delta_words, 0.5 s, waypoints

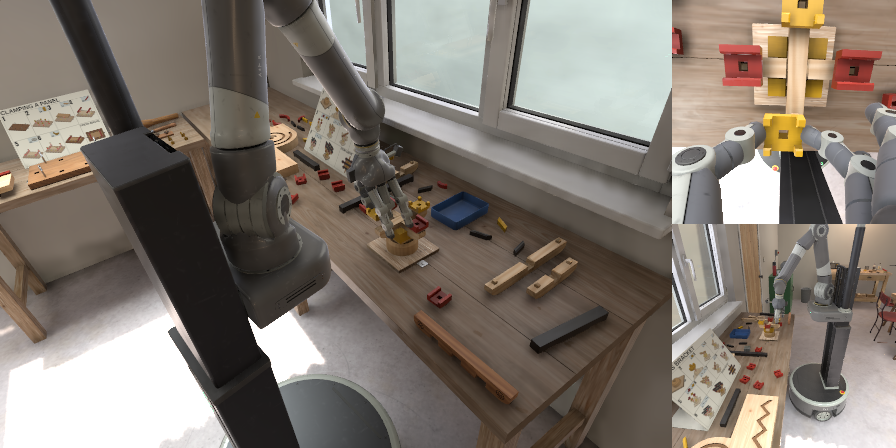R 43 590 869, 8 100 4, 52 0 -85, 36, tips 0 -31 175, 30 95 176, 0 28 178, -30 94 176. Base. Camera 754, -7 58 81, 99 11 0

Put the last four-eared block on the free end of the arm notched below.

R right 13 down 13 near 10 tipaway 0 close 15t500517495i500500500m500474491r500500500 B500500500
